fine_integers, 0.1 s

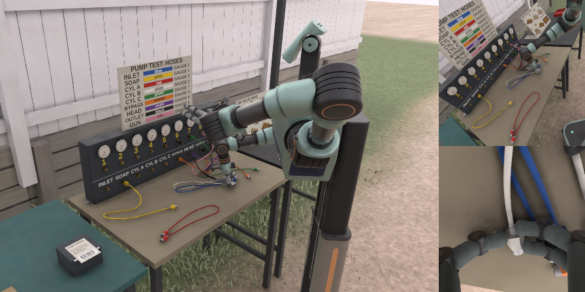R 269 -451 6, -24 -9 -97, 2 -100 9, 10, tips 0 -13 128, 12 10 130, -12 18 128. L 351 101 554, 4 -94 -34, -91 11 -40, 126, tips 0 102 126, 12 -103 129, -12 -103 129. Base. Camera 329 1204 981, 0 -91 -42, -100 -2 3
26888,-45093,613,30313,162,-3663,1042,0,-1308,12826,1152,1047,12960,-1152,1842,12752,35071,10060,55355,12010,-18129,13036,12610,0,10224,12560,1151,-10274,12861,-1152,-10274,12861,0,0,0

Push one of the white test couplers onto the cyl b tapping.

26757,-45008,78,30516,139,-3658,0,0,-107,12087,1151,-94,12329,-1151,888,12519,35111,9953,55361,12026,-18148,13014,12610,0,10194,12531,1152,-10262,12835,-1152,-10262,12835,3,-9,-1
